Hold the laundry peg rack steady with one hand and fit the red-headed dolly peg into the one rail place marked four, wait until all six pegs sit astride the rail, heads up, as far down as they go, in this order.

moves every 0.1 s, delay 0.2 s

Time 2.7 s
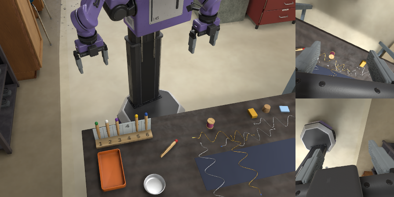C548 R452688461500600500412500453094e482603533 L562679480500600500589500547094e584617560

hold
B504500496
B513500487
B526499472
R500501497 B540499458
L500503494 B551498448
B559497440
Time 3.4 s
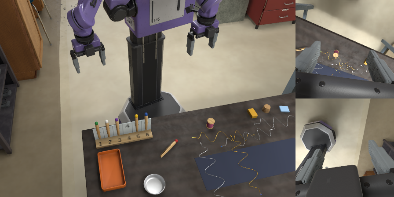C548 R450687460500600500410500456094e483603530 L560679475500600499590500543094e585617554

L499501497 B565496432
R498501501 B567496430
R498501501 B567496432
B563496436
B556497443
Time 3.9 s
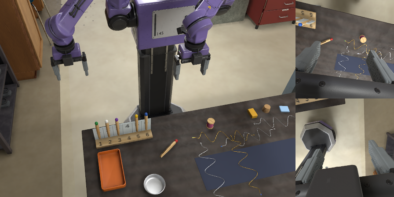C548 R434688449500600500403500477094e481603511 L545679439500600500597500523094e586617512

B546498453
B535498465
R501498504 B522499477
R501498503 L501498504
R502498502 L503498504
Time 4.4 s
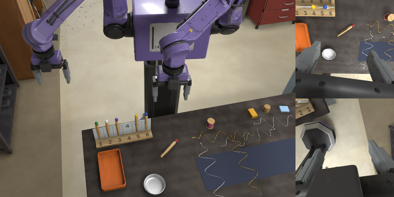C548 R417688442500600500400500497094e476603495 L523680410500600500600500503094e579617476

hold
L502499502
hold
hold
hold
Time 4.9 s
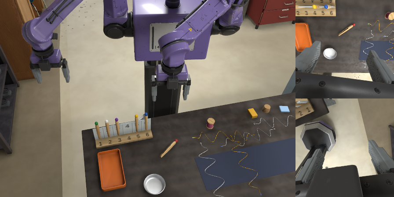C548 R417688442500600500400500497094e476603494 L524679411500600500600500503094e579617473

hold
hold
hold
hold
L501508499500505500461
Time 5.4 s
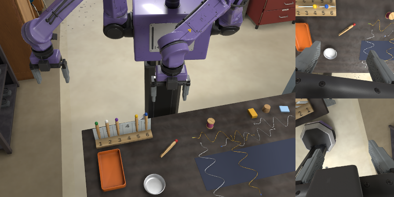C548 R417688442500600500400500497094e476603494 L524679410500600500600500503094e579617473

L503517499500511500500
L505533499500521500500
L507548498500528500500
L508562497500532500500
L507570496500533500500
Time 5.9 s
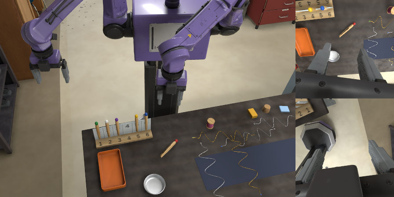C548 R417688442500600500400500497094e476603494 L524686410500600500599500488055e580618472

L507574497500531500500e509525473
L506576498500528500500e507529473
L506574499500525500500e505531474
L505569499500522500500e501531477
L504556499499517500500e500526482
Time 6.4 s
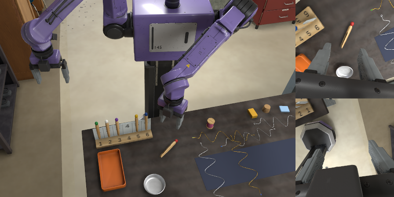C548 R417688442500600500400500497094e476603494 L527712408500600501586500450055e584626462

L503541499499512501500e499520487
L502523499e500511493
L501510500
hold
hold
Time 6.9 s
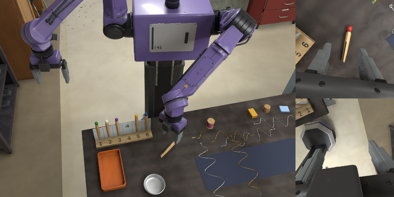C548 R417688442500600500400500497094e476603494 L529735408500600500572500430055e584637455

L500500500
hold
L499504497500500499483
L497510492500499499500
L495519488500498499500
L495528487
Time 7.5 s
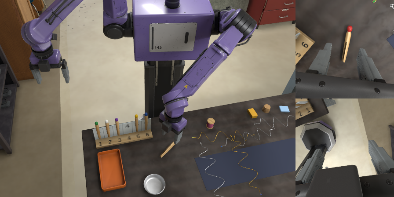C548 R417688442500600500400500497094e476603494 L529735408500600500572500430039e584637454

L496531490
L498528495
L500521498
L501514500
L500510501
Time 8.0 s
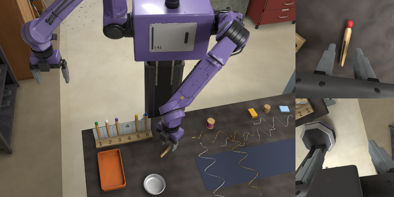C548 R417688442500600500400500497094e476603494 L527746404501600500573500432038e579645451

L500506500
L500504500
hold
L500501500
hold
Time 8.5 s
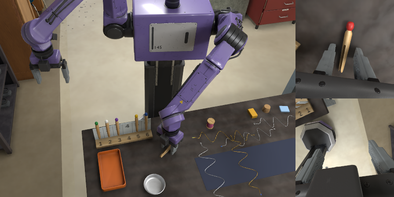C548 R417688442500600500400500497094e476603494 L527750404501600500573499432038e578648450

L500500500500500500462
hold
hold
hold
hold
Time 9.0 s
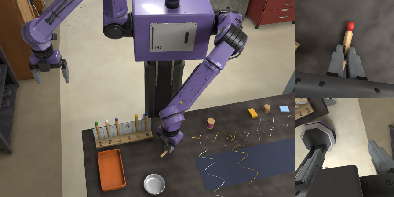C548 R417688442500600500400500497094e476603494 L527750403501600500573499432012e578648450

hold
R506499498501504499460e508503493 L500491500
R514499495502509497460e515505487 L500481500500499501500
R527498489504518494460e519507484 L500467501501495502500
R539497485505525491477e517507486 L500460501503489504500
R548496481506531489500e515506489 L500459502505479506500
R552495480506534488500e513505492 L499463503506471509500
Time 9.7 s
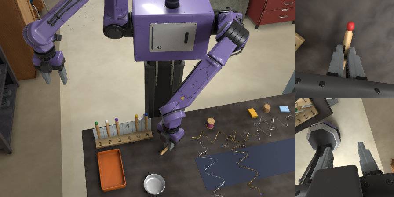C548 R422687440504600502401504510039e479604490 L527743404499600500575501434012e579645451

R554496478507535488500e507503496 L498468504507464511500
R555495477507536487500 L498471503507460512500
R556495477507536487500 L498473503508458513500
R555494477508536487500 L498473502508458513500
R555494478510535487500 L498474502508458513500e521482511
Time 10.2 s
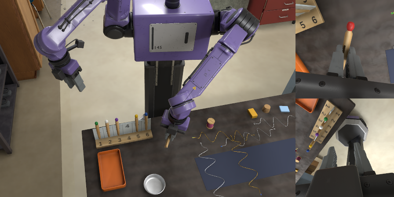C548 R443686431522597505418516556038e485606487 L526729405484599505595516474012e586636455

R555494478512534488500 L499474501508459513500
R555494478515533488500 L499476501511459512500
R555494478517532488500e500503491 L499477501513460512500
R555494478518532487500e498504489 L499480502517462512500
R554494477519532487500e497504489 L498483503520463513500
